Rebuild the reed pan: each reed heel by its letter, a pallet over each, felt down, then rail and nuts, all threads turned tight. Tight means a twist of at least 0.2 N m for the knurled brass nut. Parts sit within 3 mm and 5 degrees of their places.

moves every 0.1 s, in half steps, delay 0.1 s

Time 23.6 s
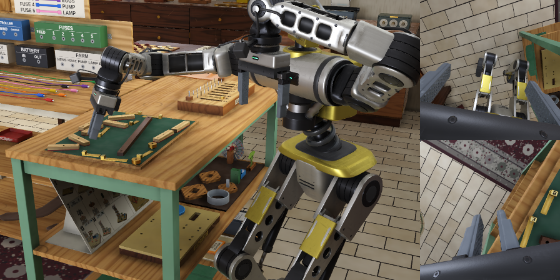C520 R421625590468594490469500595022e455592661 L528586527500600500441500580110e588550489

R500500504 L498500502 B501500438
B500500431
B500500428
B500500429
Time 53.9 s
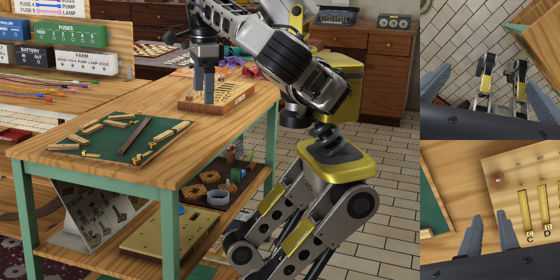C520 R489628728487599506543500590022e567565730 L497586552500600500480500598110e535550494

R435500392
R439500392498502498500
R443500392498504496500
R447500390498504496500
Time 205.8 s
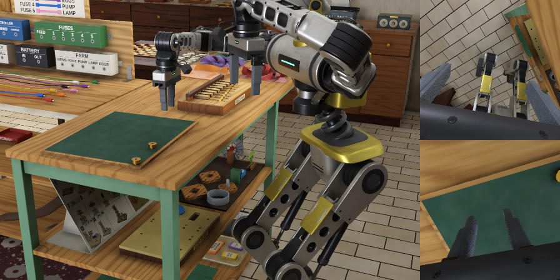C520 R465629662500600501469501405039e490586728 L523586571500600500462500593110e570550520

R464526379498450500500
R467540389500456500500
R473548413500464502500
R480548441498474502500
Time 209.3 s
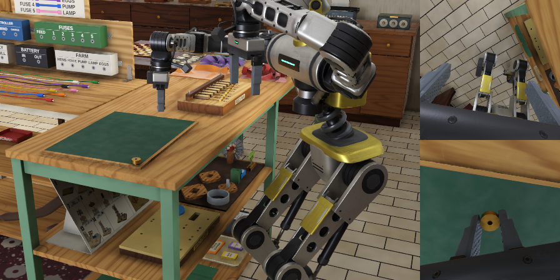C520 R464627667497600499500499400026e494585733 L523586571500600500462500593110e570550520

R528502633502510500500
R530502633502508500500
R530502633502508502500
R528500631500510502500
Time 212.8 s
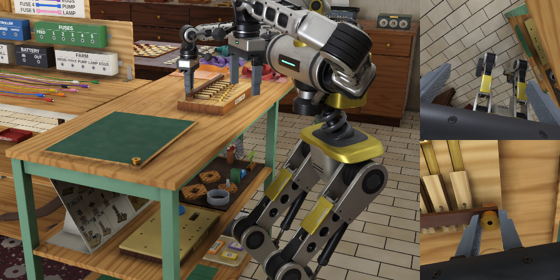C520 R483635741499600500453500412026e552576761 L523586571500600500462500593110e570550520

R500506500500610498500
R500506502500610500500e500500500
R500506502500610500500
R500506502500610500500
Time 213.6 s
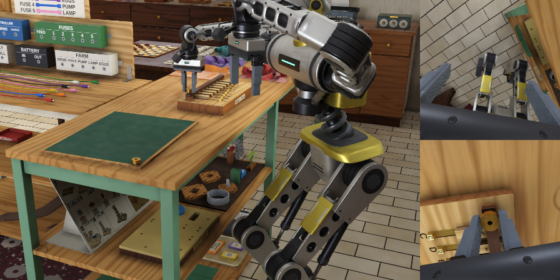C520 R483635741500600500413500550026e552576761 L523586571500600500462500593110e570550520

R500506502500610500500
R500506502500610500500e500500500
R500506502500612500500
R500506500500612500500
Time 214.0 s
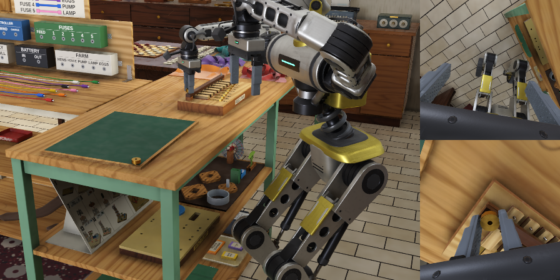C520 R483635741500600500466500594026e552575761 L523586571500600500462500593110e570550520

R500506500500610500500e500498500
R500506500498610500500
R500506500498610500500
R500506500500610500500e500500500
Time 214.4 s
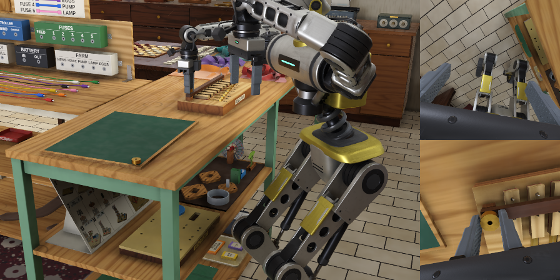C520 R483635741500600500554500584026e552574761 L523586571500600500462500593110e570550520

R500506500500610500500
R500506500500610500500
R500506500500610500500e500498500
R500506500498610500500
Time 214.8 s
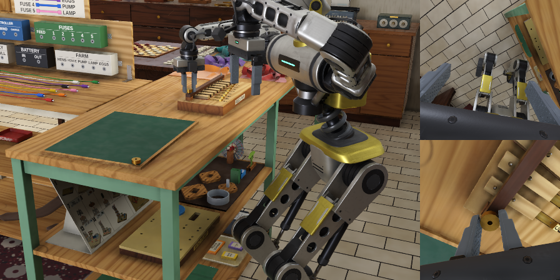C520 R483635741500600500598500519026e552574761 L523586571500600500462500593110e570550520

R500506500498610500500
R500506500500610500500e500500500
R500506500500602500500
R500506500500564500500
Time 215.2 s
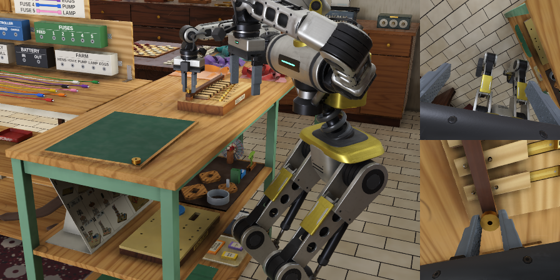C520 R483635741500600500588501452026e552573760 L523586571500600500462500593110e570550520

R500506500500526500500
hold
hold
R500506500500500500510
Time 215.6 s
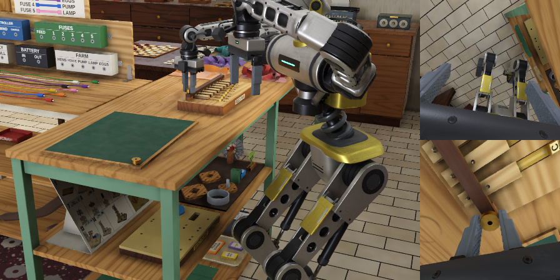C520 R483635741500600500576501435026e552573760 L523586571500600500462500593110e570550520

R500506500500500500509
hold
hold
R500498500500492500500
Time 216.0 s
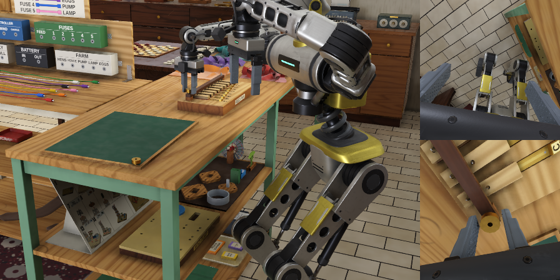C520 R483636741500600500576500435035e552573760 L523586571500600500462500593110e570550520

R498500500500454500500
R500500500500414500500e498506500
R500500500500394500500
R500500500500390500500
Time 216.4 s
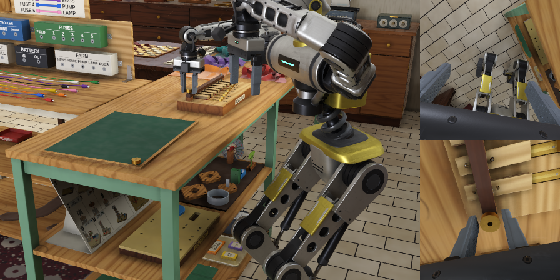C520 R483635741500600500596500473035e552573761 L523586571500600500462500593110e570550520

R500500500500390500500e498502500
R500500500500390500500
R500500500500390500500e498504500
R500500500500390500500
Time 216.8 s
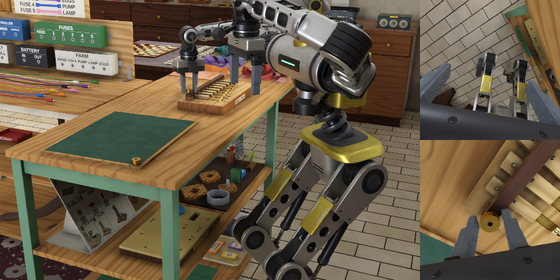C520 R483636741500600500586500552035e552574761 L523586571500600500462500593110e570550520

R500500500500390500500e504506502
R500500502500390500500
R500500500500390500500
R500500500500390500500e500504500
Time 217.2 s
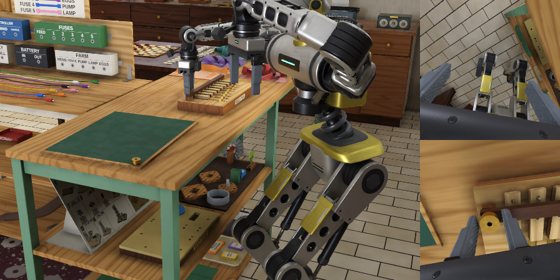C520 R483636741500600500511500599035e552574761 L523586571500600500462500593110e570550520

R500500500500390502500
R500500500500390502500
R500500500500390500500e498504500
R500500500500390500500
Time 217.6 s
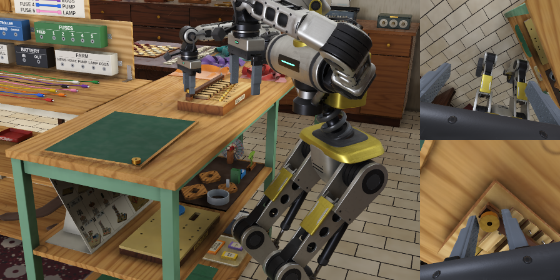C520 R483635741500600500443500582035e552575761 L523586571500600500462500593110e570550520

R500500500500390500500
R500500500500390500500e498504500
R500500500500390500500
R500500500500390500500
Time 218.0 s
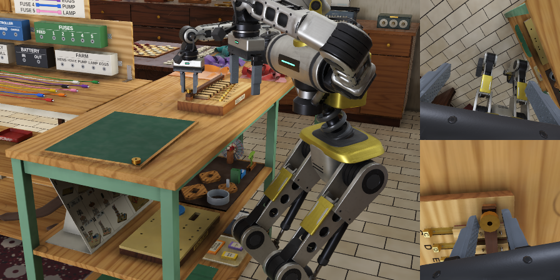C520 R483635741500600500400500505035e552576761 L523586571500600500462500593110e570550520

R500500500500390500500e498504500
R500500500500390500500
R500500500500390500500
R500500500500394500500e498506500
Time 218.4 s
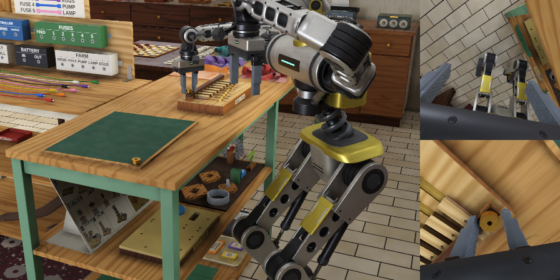C520 R483635741500600500428500430035e552576761 L523586571500600500462500593110e570550520

R500500500500406500500
R500500500500422500500
R500500500500448500500
R500500500500472500500
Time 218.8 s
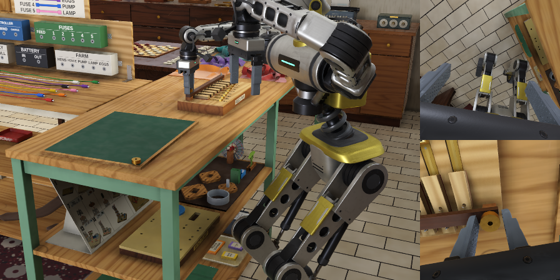C520 R483635741500600500477500403035e552576761 L523586571500600500462500593110e570550520

R500500500500488500500
hold
hold
R500500500500500500465
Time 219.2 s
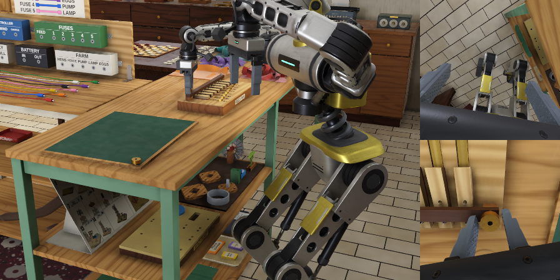C520 R483635741500600500483500402035e552576761 L523586571500600500462500593110e570550520

hold
hold
hold
R500500500500508500500
R500500500500546500500
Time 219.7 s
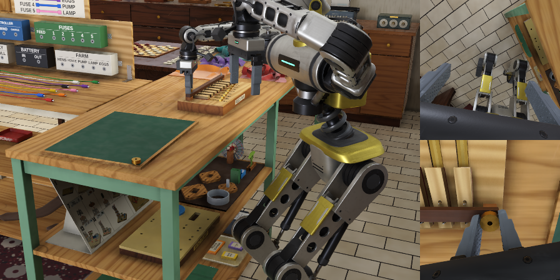C520 R483635741500600500482500402025e552576761 L523586571500600500462500593110e570550520

R500500500500584500500e500502500
R500500500500604500500
R500500500500608500500
R500500500500608500500e500500500
